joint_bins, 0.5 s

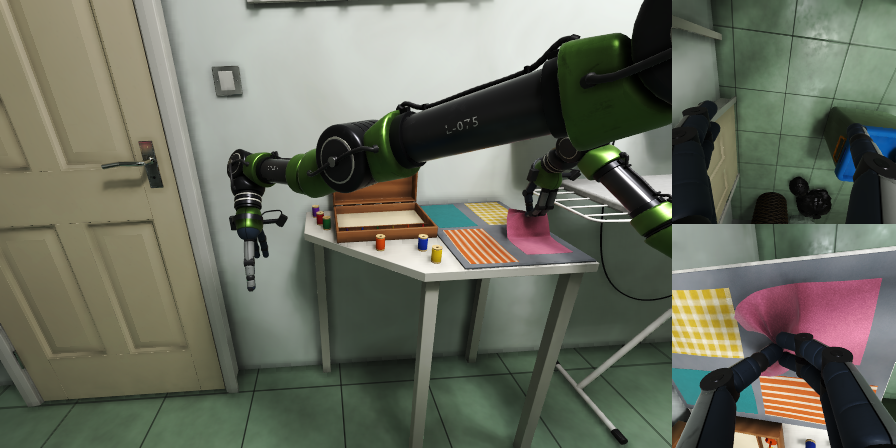R joints -17 23 102 -13 -76 -166, 657 -79 863, 18 0 -98, -98 0 -18, 0, tips 0 -10 144, 12 1 145, -12 1 145. L joints 42 64 21 -28 -115 -47, 529 682 818, 0 0 -100, -100 0 0, 126, tips 0 75 145, 12 -74 147, -12 -74 147. Torso joints 494. Base. Camera -145 524 1200, 92 -5 -39, -7 -100 -4

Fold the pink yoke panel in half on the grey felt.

134 151 72 137 136 128 0 128 128 128 128 128 128 128 128 128 128 127 129 128 127 128 255 128 128 128 128 128 128 128 128 128 128 128 128 128
